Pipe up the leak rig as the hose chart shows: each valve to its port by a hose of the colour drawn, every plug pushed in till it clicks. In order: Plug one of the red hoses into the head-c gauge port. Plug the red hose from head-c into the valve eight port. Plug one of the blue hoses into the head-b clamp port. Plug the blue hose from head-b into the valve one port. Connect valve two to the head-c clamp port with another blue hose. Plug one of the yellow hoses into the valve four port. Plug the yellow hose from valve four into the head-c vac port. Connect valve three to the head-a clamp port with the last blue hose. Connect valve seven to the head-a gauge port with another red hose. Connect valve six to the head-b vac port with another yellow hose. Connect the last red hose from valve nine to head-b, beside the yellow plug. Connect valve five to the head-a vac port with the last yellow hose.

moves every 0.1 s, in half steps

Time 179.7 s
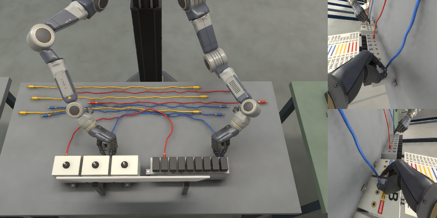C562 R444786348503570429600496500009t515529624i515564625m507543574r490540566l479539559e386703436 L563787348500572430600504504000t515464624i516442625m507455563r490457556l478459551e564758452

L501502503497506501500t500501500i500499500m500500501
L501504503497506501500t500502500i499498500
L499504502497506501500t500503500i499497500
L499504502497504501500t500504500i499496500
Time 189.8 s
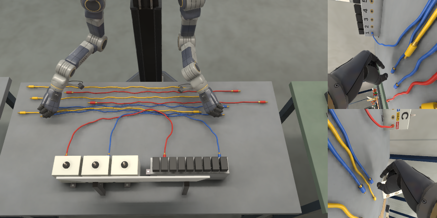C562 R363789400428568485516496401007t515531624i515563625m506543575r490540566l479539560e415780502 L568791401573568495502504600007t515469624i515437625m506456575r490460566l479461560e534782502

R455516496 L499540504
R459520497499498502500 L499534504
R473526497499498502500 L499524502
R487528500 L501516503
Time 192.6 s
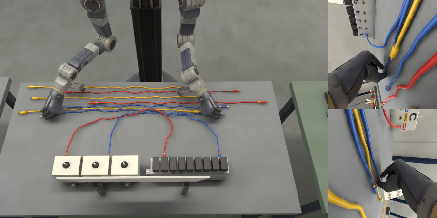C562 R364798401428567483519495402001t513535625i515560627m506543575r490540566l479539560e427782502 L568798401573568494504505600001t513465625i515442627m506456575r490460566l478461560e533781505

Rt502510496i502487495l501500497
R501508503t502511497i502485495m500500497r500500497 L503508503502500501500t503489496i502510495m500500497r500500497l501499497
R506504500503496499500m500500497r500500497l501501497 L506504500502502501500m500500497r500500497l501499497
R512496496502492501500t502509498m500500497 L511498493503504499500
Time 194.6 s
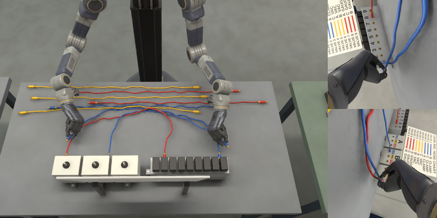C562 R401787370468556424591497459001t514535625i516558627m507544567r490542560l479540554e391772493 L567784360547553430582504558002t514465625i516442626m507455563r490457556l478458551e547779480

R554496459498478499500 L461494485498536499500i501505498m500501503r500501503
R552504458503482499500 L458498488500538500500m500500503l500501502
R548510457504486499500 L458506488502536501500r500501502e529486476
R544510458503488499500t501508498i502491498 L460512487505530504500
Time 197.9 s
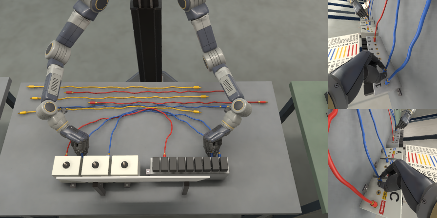C562 R415786348502573432600496498000t515536624i516558626m507545564r490543557l478542551e383750457 L554787348501570428600503505000t515464624i517442626m507455563r490457556l478459551e563761456

R501500498t501516494i503483494
hold
Rt501515495m500500499
hold
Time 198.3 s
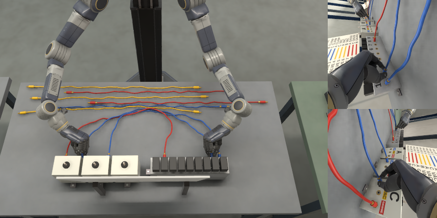C562 R415787348502573432600496498000t515537624i517558627m507545563r490543556l478542551e383750456 L554787348501570428600503505001t515464624i517442626m507455563r490457556l478459551e563761456

hold
hold
hold
R499500496
R500500494
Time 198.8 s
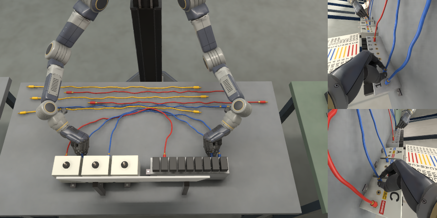C562 R415787348502573432600496498000t515536624i517558626m507545563r490543556l478542551e383750456 L554787348501570428600503505001t515464624i517442626m507455563r490457556l478459551e563761456

R500498494
R500498494
hold
hold
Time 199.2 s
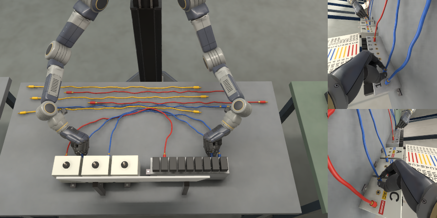C562 R415786347502574432600496498000t515536624i517558626m507545563r490543556l478542551e384750455 L554787348501570428600503505001t515464624i517442626m507455563r490457556l478459551e563761455

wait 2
R499502502497500501500t500512496i501487495 L500500500500502500500t500489497i501512496
R500504506494498500500t500504499i500496499 L501502503500504500500t500496499i500504499
R500506506494498500500t500499500i500501500 L502504501501506503500t500501500i500499500
R500504506494498500500t501498500i501502500 L502502501501506503500t500502500i500498500
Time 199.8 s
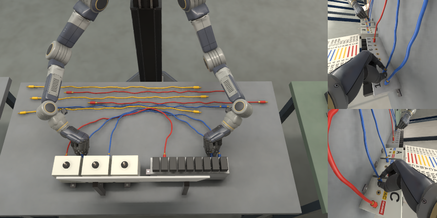C562 R415787348502571430600496499002t515535625i517559627m507545563r490543556l478542551e384751457 L555787348499570429600504502002t515464624i516441626m507455563r490457556l478459551e563760455

R500504506t501497500i500503500e496502505 Lt500504500i500497500
Rt501496500i500504500 Lt500504500i500497500
Rt500495500i499505499m500499505r500499502l500498504 Li500497500
Rt500497500i499503499m500498507r500498506l500499503 Lm500501503r500501502l500500501
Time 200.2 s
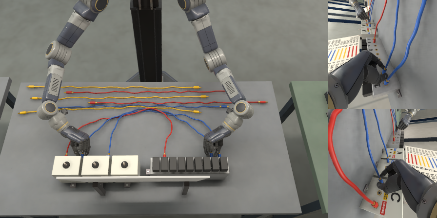C562 R415788348503570429600496500008t515531625i517563626m507545563r490543557l478541552e383752458 L555787348497570429600504501008t514469624i516437626m507455563r490457556l478459551e564760454

Rt500499500m500499508r500499505l501498506 Lr500503504l501503503
Ri499500500m500498504 Li499500499m500501507r500502506l501502505
Ri499499500m500499503r500500502l500500503 L499500502t500501500m499500505r500501504l501501503
Rm499500502r500500502l500500502 L499500504m499499504l500500502
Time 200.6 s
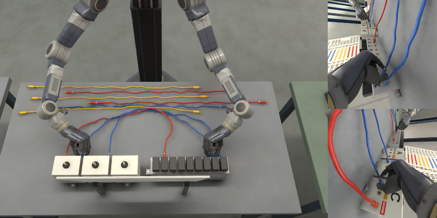C562 R415788348503570429600496500009t515530625i515565626m507542571r490541562l479539557e383752458 L555788348497570429600504501008t514469624i515436625m507456569r490459562l479461555e564760454

Rm499500502l500500502 Lm500500502r500500502l500500502
Rm500501502r500500502 Lm500500502r500501503
Rm500501502 Lm500500502r500500502
Lm500500502r500500502l501500502
Rt500506500i501494500r500499502 Lt500495500i500504500m500501503
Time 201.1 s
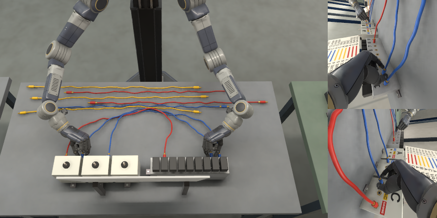C562 R415788348503570429600496500009t515530625i515564626m506544574r490541565l478539559e383752458 L554788348497570429600504501009t514470624i515436625m506456573r490460565l479461558e564760454

Lm500501502l500500502
Rt500506500i501494500r500499501 Li500504500l500500501
Rt500505500i500498500 Lt501496500i501504500
Rt500507498i501492498r500500499 Lt501500500i500501500
Rt502518493i503480492m500500497r500500497l500500498 Lt502489496i502510496m500500499r500500499l500500499
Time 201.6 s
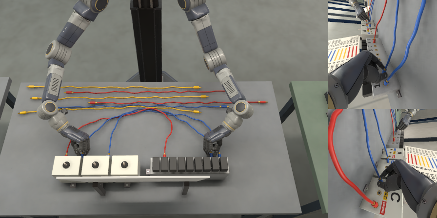C562 R415788348503570429600496500001t515535625i516559626m506544574r490540566l478539559e383752458 L554788348497570429600504501002t515466625i516440626m506457574r490460566l479461559e564760454

Rt503528487i505470485l501500497 Lt503478491i504521491m500500497r500500497l500500497
Rt504529486i506469484m500500497r500500497 Lt503470486i505528486l501500497
R501498498t504530486i506469484m500500497r500500497l501501498 L500498500t503472487m500500497r500500497
R501496492m500500497r500500497l501500498 L498498493m500500497r500500497l501499497
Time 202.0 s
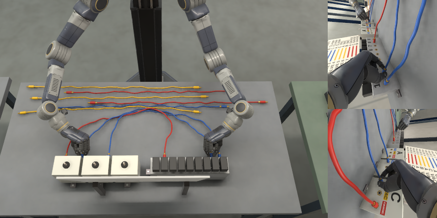C562 R415788348503571429600496500000t515537624i516558626m506544571r490540562l479540556e383751458 L555788348497570429600504501000t515463623i517441625m506457571r491460563l479461557e564760454

R501494484t503527488i505472486m500500497r500500497l500500498 L499496485m500500497
R499496477t503530486i506469484m500500497r500500497l500500498 L499496477m500500497r500500497
R498496474t501530486m500500497l500500498 L500496475498500499500m500500497r499500497l500500498
R498496474m500500497r500501497l500501498 L500498475
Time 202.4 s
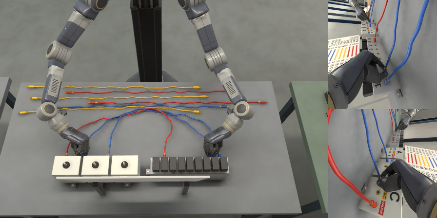C562 R415787346503571430600496501000t519537624i516557625m506544566r491540559l479540553e384750455 L554787346497571430600504500000t519462623i517441625m507456567r490460559l479460553e564757451

R500500481m500500497l500501498 L500500481t500474488m500500497r500499498l500499498
R500500494 L499500491t500473488m500500497
R498500499t498530486m500501498r499501499l500501499 L499502496
Lm500499498r499499499l500499499
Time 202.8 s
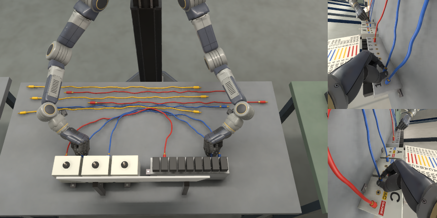C562 R415787346503571429600496500000t518536624i516557625m506545564r490541557l478541551e384750455 L554787346497571429600504500000t519462623i517441625m507456564r491459557l479459552e564758452

hold
R499498496t498530486r500502499
Lr500499499
R498498499t499516495i503484494r500501500 L499502497t499486495i501515495
R501500504t501500500i500499500r500499500 L499502504t500499500i500501500r500501500
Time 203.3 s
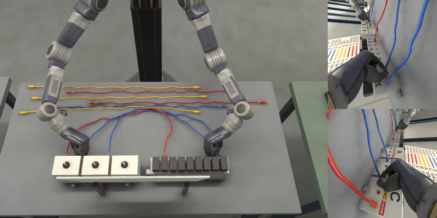C562 R415787346503571429600496500000t518536624i516557625m506545563r490543556l478542551e384750455 L554787346497571429600504500000t519463623i517442625m507455563r490458556l478458551e564758452

R499500510t501499500i500501500 L499502508t500501500i500498500r500501501
R497502514t500498500i499503500r500499500 L499504510t501502500i501497500
R500500513t500497499i499503499 L499504510t501502499
R499498508t499495499i499504499m500500502r500499502l500499501
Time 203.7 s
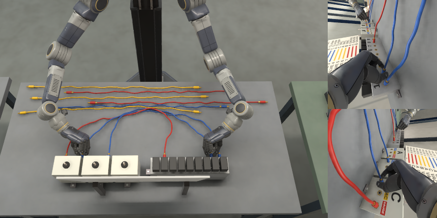C562 R415788348503570429600496500004t518533625i515561626m506545563r490542556l478542551e383752458 L554788347497570429600504500004t519466624i517438625m507455563r490459557l478458551e563760454

Rt498496500m500499506r500499506l500499503 Li500501500
Rt498498500i500502500m500499504l500499503 L501498503
Rm500498505l501498504 Li500501500m500500501l500500501
Rt499500500m500499504r500500502l501499505 Lt498502501i499499500m500501505r500501504l500501501
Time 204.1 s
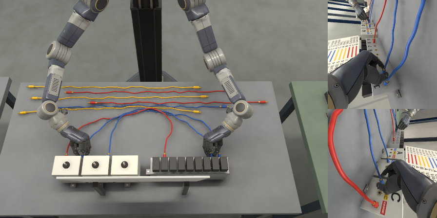C562 R415788348503570429600496500009t516530624i515564625m507544568r490541562l478540555e383752458 L554788348497570429600504500004t519467623i517439625m507455563r490459557l478458551e563760454

Rm500499504r500500502 Lt497503501i499498500m500500506l501502505
Rr500500502 L501496503m500500503
Rm500500502r500500502l500500502 Li499499500m500502504r500500502l500501503
Rr500500502 Lt498501500m500501504r500501503l500500502
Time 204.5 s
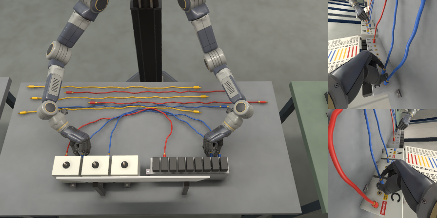C562 R415788348503570429600496500009t516529624i515564625m507542572r490541564l479539559e383752458 L555788348497570429600504500007t516469624i516437625m507456568r490460561l479460556e563760454

Rm500501502 Lm500501504r500500502
Lr500500502l500500502
Rt499504500i500497500 Lt500497500i500503500m499499503r500499503l500501503
Ri500496500 Li500504500
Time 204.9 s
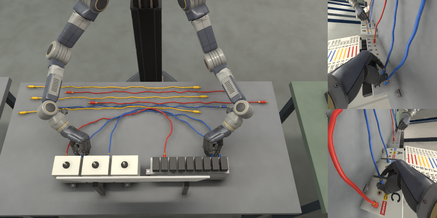C562 R415788348503570429600496500007t515531624i515563625m507543574r490541566l479539560e383752458 L555788348497570429600504500006t515468624i515438625m506457573r490460565l478461559e563760454

Rt499504500i500496500 Li500504500m500499502
Rt500504500i500495500 Lt500497500i499500500
Rt500504500i500495500 Li500499500
Rt500504500i500501500 Lt499497501
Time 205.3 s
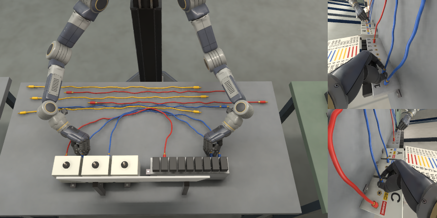C562 R415788348503570429600496500002t515534625i516560626m507543574r490541566l479539560e383752458 L554788348497570429600504500003t516465624i515439626m506456574r490460566l478461560e563760454

Rt501506498i501493498l500500499 Lt499497501
Rt502517493i503482492m500500497r500500498l500500497 Lt500496500
Rt503527487i505471486r500500497l501500497 Lt501490496i502511496m500500499r500500499l501499499
Rt503528487i506470485m500500497 Lt503479491i504522492m500500497r500500497l501500497
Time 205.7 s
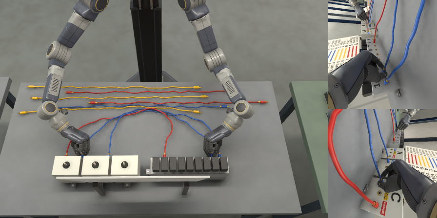C562 R415788348503570429600496500000t515536624i516558625m507544572r490541564l479539557e383752458 L555788348497570429600504501001t515463625i516439625m507456574r490460566l478461560e563760454

Rm500500497r500500497l501501497 L498498499t504471486i506530486l501500497
R501496496t502520492i503478491m500500497r500500497 L499496496m500500497r500500497l501500497
R502494488t502512496i502486495m500500497 L499496489t503472486m500500497r500500497l501499497
R500494481t501513496m500500497r500500497l500500498 L500494481m500500497
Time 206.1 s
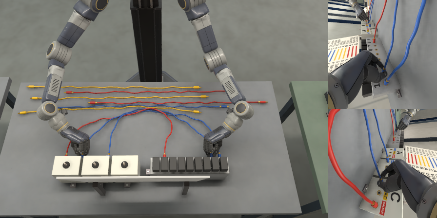C562 R415787347503571429600496500000t517536624i517558625m507544568r490541560l479540555e384751457 L554788347497571429600504500000t517462624i516441625m507456570r490460561l479460555e563759453

R499496477t500517494i502482493m500500497l500500498 L500494475m500500497r500500497l500500498
R499496477t499520492i503480491m500500497r500501497l500500498 L501494473t501472487m500500497r500500497l500500498
R500496481t499523490i504477489m500500497l500501498 L499496477
R501498492t498526489i502475488m500501498 L501496490t499473487m500500497r500499498l500499498
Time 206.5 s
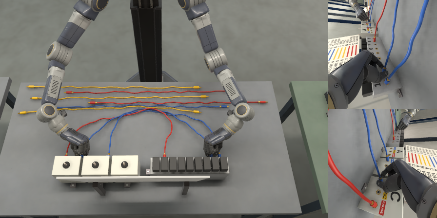C562 R415788345503571430600496501000t519536624i517556625m507544564r490541557l479541552e385750454 L554787345497571430600504500000t520462624i516441625m507456567r490460558l479460553e563757450

R499498502t498528487i503473486m500501498r499501499 L500498500
Rr499501499l500501499 L500498500m500500497r499499498
hold
Rr500501499 Lm500499498r500499499l500499499
R501494498
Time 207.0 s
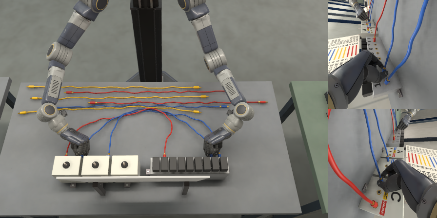C562 R415788346503571429600496500000t518537624i517556625m507545563r490542556l478542551e385751455 L554787345497571429600504500000t520462623i516441625m507456564r490459557l479459552e563758452

hold
Lr499499499
Rt499522491i503479491 Lt498479491i504521491
R499494496t500508498i501493498 L501498496t499493498i501508498r500499500
Rt500499500i500501500 L502496494t500501500i500499500r501501500
R500486500t500498500i499502500 L501488498t500502500i499498500
R497474508t499497499i499502499e485490506 L500478506t500502500i500498500
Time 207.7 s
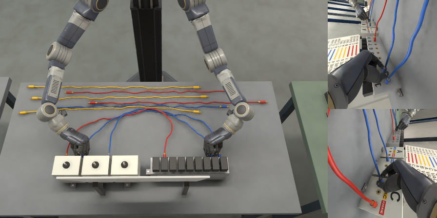C562 R415787346503571429600496500003t518534624i517559626m507545563r490543556l478542551e384750455 L555787345497570429600504500003t521464624i516439625m507455563r491458556l478458551e563758451

R487456525e475490519 L497466520500492500500
R473448542500502500500t499498500i500501500m500500502r500499501l500499501e468494532 L494460532500482500500t499501500i500500499m500500501r500500501l500500501
R452458556500510500500t498498501i499502501r500499502e466504550 L492462542498474499500t497503500i499500500m500499503r500502503l500501501
R434474560500518500500t498498501i499502501m500499507r500498506l501498505e470514566 L489472547498470499500t496504500i500499500m500501506r499501506l500502505
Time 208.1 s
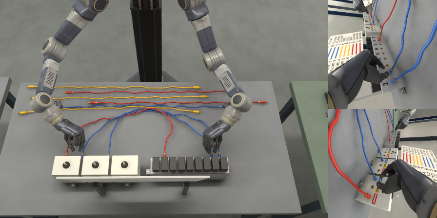C562 R409778353500570429600497497006t517532624i516561625m507545564r490542557l478541551e377750463 L554779351506570429599504512004t520466624i516439624m507455564r491459557l478459552e562764459

R432488558500528500500i499502500m500499504r500499504l501499504e477522570 L487482544500468500500i500499501m500503506l500501504
R439498549500534500500m499499507l501499506e485524569 L486490542500468500500t497502500m499501506r500500503l500501503
R446502543498536499500t499500500m499500505r500500502l500499504e494524563 L489494540500468500500m499499504r500500502l501501503
R448500542498536499500m500500505l500499504 L491496541500468500500m499499503r500500502l501501503
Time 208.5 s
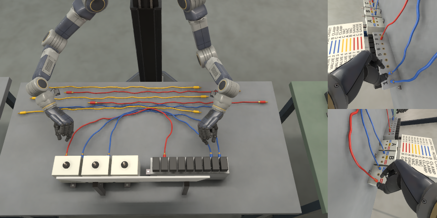C562 R394777364483570430596496473007t516531624i515563625m506543571r490541561l479539558e374755479 L552777360523570432593504536007t516469624i516437626m506456571r490460562l478461556e556773470

R451500540500534500500r500500502l500500502 L489498540501468498500m500500502r500500502
R452502537499536502500r500500502 L489500539499468497500r500500502l500500502
R454502535499536502500r500500502 L488502536498466499500m500500502r500500502
R456500536500536500500r500500502 L489502534500466500500i500499500
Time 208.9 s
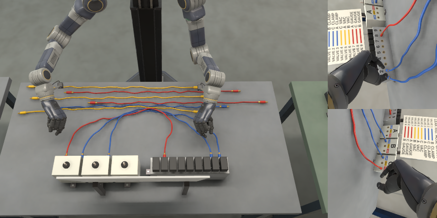C562 R383777372465569437586496449007t515531624i515563625m507543574r490541564l478539560e376760490 L550777368539569440582504558007t515469624i516438626m506456573r490460565l479461559e549778479

R457500534500536500500r500500502 L491502535500468500500m500500501
R458502532499536502500 L492504535500468500500
R458502532499536502500 L490506537500468500500
R457502534500536500500 L491506535501468498500
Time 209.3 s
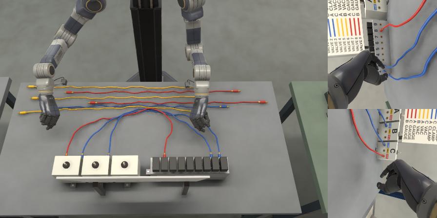C562 R373778380449569448569496428007t515531624i515563625m507543574r490541566l478539560e382766496 L548778376553570451565504576008t515469624i516437626m506456574r490460566l478461559e542780485

R455504534500536500500 L491506535501466498500
R456506532499536502500 L492508535498466499500
R455508534499536502500 L492508535498468499500
R455510534499536502500 L492510537501468498500
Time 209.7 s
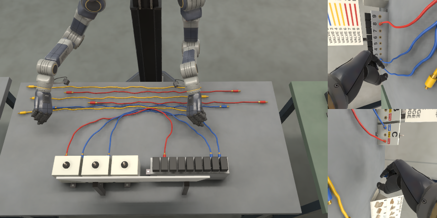C562 R362779387437569463547496412007t515531624i515563625m507543574r490541566l478539560e389771499 L546779384563569465545504589008t515469624i516437626m506456574r490460566l478461559e539781490

R454514535501536503500 L492512537501466498500
R452514537502536501500 L492514537500466500500
R448516537500536500500 L491518539500468500500
R445520539499536502500 L491520541500468500500
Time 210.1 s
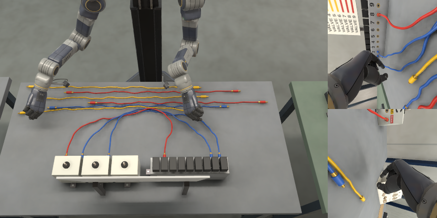C562 R351783396430569482521496402007t515531624i515563625m507543574r490541566l478539560e396775500 L545783393570569482522504598008t515469624i516437626m506456574r490460566l478461559e537782493

R448522537499532502500e518508502 L492520542498470499500
R453520535499528502500e511504504 L493520540498474499500
R463514528499520502500 L494518532500484500500
R477508520500512500500 L497514522
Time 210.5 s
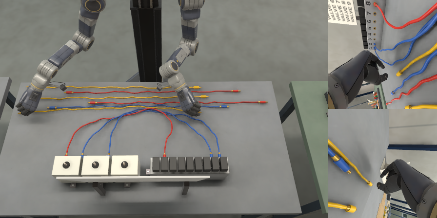C562 R340787403427568496501496400007t515531624i515563625m507543574r490541566l478539560e400776500 L543787401573568494504505600008t515469624i516437626m506456574r490460566l478461559e537782495

R490504511
R499500504 L501502504
hold
hold
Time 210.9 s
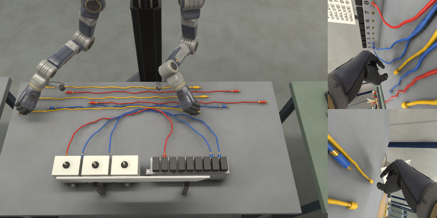C562 R339788404427568498499496400007t515531624i515563625m507543574r490541566l478539560e400776500 L542788403573568495503504600008t515469624i516437626m506456574r490460566l478461559e536782497

hold
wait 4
R499506504500494500500 L498506506500504500500
R496516505500488500500 L494516511500510500500
R491526508499480502500 L492526516501514498500
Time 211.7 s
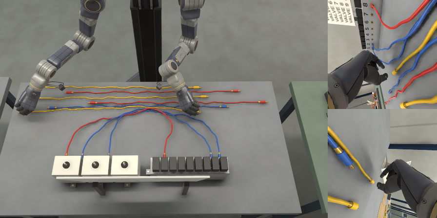C562 R338789404427568496502496400007t515531624i515563625m507543574r490541566l478539560e400776501 L542789403573568493506504600008t515469624i516437626m506456574r490460566l478461559e536782500

R491532509499478502500e511502518 L492534516501516498500
R493534508500486500500e519506506 L494536511500512500500
R497530503e525510494 L498534506
R500522500500498500500e522508492 L501524503
